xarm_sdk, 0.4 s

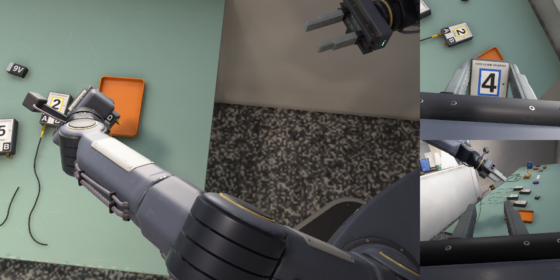R 474 -14 279, 24 97 2, 97 -24 -7, 40. L 628 416 214, 69 -13 -71, 19 -91 36, 54. Camera 198 406 975, 29 -19 -94, -55 -83 0
right.set_servo_cartesian([474.0, -13.6, 278.9, -72.2, -85.5, -31.6])
right.set_gripper_position(313)
left.set_servo_cartesian([628.1, 415.9, 214.0, 153.3, -37.1, 28.9])
left.set_gripper_position(419)

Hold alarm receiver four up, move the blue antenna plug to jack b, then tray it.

right.set_servo_cartesian([508.9, 72.1, 268.6, -31.1, -83.1, -79.1])
left.set_servo_cartesian([640.6, 397.7, 251.6, 137.6, -36.4, 50.4])
left.set_gripper_position(342)
